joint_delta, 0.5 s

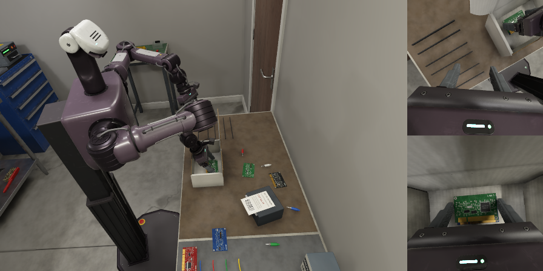R joints 95 -5 -130 101 -64 -26 31, 432 -10 25, 45 -12 -88, -25 -97 1, 89. L joints 108 79 -110 129 -64 1 -89, 420 236 188, 25 -29 -93, -76 -66 0, 60. Torso joints 815. Base. Camera 259 -796 929, 14 74 -66, 96 -26 -9

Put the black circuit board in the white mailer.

R500501500501501500500513 L500500500500500500500500 B500500500
